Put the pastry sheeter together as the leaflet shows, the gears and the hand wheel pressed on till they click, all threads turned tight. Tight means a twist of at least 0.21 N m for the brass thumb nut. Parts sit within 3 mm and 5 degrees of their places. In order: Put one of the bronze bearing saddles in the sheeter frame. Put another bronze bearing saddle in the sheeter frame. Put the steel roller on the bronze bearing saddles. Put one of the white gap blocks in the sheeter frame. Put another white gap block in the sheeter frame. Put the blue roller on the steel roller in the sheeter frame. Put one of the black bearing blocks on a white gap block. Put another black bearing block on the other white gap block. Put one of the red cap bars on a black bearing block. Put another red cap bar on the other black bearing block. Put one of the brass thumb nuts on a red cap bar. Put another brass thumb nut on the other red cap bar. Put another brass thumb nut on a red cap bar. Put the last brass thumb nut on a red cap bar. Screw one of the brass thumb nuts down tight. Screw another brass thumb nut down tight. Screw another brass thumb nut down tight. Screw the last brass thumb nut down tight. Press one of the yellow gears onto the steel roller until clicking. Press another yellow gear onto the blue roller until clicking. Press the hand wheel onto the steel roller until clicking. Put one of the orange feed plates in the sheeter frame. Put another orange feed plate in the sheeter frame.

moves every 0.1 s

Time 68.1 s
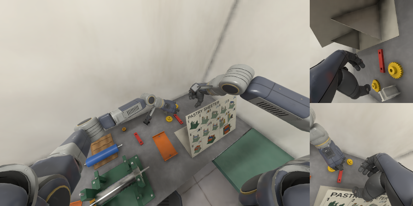C548 R548597338500600499484501599041t515519624i521574625m504575625r488575622l473577609e618558270 L526646362524579556408499539044t515483624i524424625m506423625r490460566l479461559e427603301 E500548

B520486500
B512492500
hold
hold
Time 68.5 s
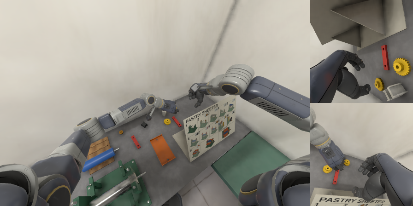C548 R548597338500600500483500599041t515519624i521574625m504575625r488575622l473577609e618558270 L526645362524579556408499539044t515483624i524424625m506423625r490460566l479461559e428603301 E500548

hold
hold
hold
hold
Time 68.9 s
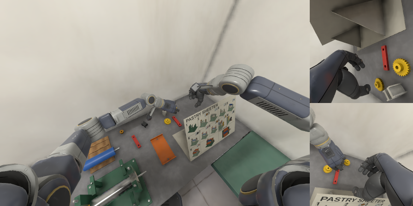C548 R548597339500600500484500599041t515519624i521574625m504575625r488575622l473577609e619558271 L526645363524579557408499539044t515483624i524424625m506423625r490460566l479461559e428603302 E500548

hold
hold
hold
hold
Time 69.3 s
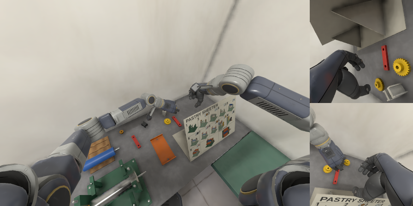C548 R548597339500600500484500599041t515519624i521574625m504575625r488575622l473577609e619558271 L526645363524579557408499539044t515483624i524424625m506423625r490460566l479461559e429603302 E500548

L494502503
L489505508500500499500
L487508514
L487510518
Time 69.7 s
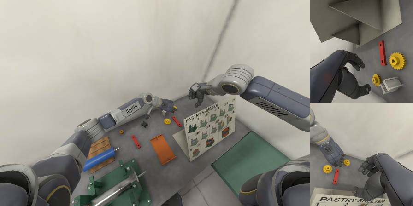C548 R548597339500600500484500599041t515519624i521574625m504575625r488575622l473577609e619558271 L522648368524579557408500539044t515483624i524424625m506423625r490460566l479461559e428604301 E500548

L487512519
L488513518
L491514513
L495514506
